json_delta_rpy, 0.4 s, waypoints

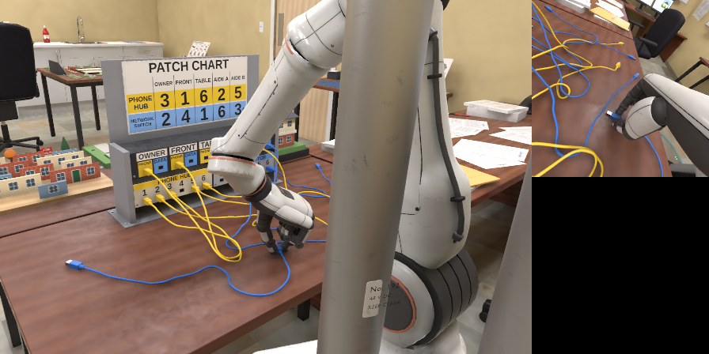R 486 37 20, 19 3 -98, 8 -100 -1, 0, tips 22 53 175, 23 83 177, 9 64 89, -14 61 79, -31 59 73. Base. Camera -304 305 508, 90 -26 -36, -27 -96 2

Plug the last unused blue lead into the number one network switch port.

{"arm": {"position": {"x": -0.4, "y": -0.3, "z": 1.4}, "rotation": {"roll": -0.2, "pitch": 0.1, "yaw": -0.1}, "thumb": {"thumb_x": 1.2, "thumb_y": 12.7, "thumb_z": -3.6}, "index": {"index_x": 1.3, "index_y": -11.5, "index_z": -3.6}, "middle": {"middle_x": -0.1, "middle_y": 0.1, "middle_z": 0.1}, "ring": {"ring_x": -0.6, "ring_y": -0.2, "ring_z": -0.1}, "little": {"little_x": 0.7, "little_y": -0.4, "little_z": 1.0}}, "base": {"forward": -0.1, "left": 0.0, "turn_left": 0.0}}
